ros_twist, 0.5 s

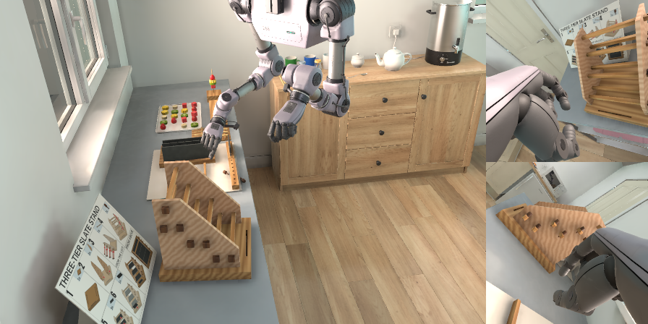R 352 -157 154, 55 4 -83, 63 64 45, 10, tips 15 28 125, 22 64 126, 5 44 75, -11 40 66, -27 38 60. L 401 277 377, 8 2 -100, -100 0 -8, 11, tips 15 -28 108, 22 -65 109, 5 -44 74, -11 -40 66, -27 -38 59. Base. Camera 1429 1148 1083, -60 -62 -50, -69 72 -6

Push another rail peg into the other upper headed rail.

right_twist: {linear: {x: -0.059, y: -0.041, z: -0.046}, angular: {x: 0.35, y: 0.47, z: -0.37}}
right_gripper: {position: 0.010}
right_thumb: {thumb_x: 0.000, thumb_y: 0.000, thumb_z: 0.000}
right_index: {index_x: 0.000, index_y: 0.000, index_z: 0.000}
right_middle: {middle_x: 0.000, middle_y: 0.000, middle_z: 0.000}
right_ring: {ring_x: 0.000, ring_y: 0.000, ring_z: 0.000}
right_little: {little_x: 0.000, little_y: 0.000, little_z: 0.000}
left_twist: {linear: {x: 0.000, y: 0.000, z: 0.000}, angular: {x: 0.00, y: 0.00, z: 0.00}}
left_gripper: {position: 0.010}
left_thumb: {thumb_x: 0.000, thumb_y: 0.000, thumb_z: 0.000}
left_index: {index_x: 0.000, index_y: 0.000, index_z: 0.000}
left_middle: {middle_x: 0.000, middle_y: 0.000, middle_z: 0.000}
left_ring: {ring_x: 0.000, ring_y: 0.000, ring_z: 0.000}
left_little: {little_x: 0.000, little_y: 0.000, little_z: 0.000}
cmd_vel: {linear: {x: 0.000, y: 0.000}, angular: {z: 0.000}}
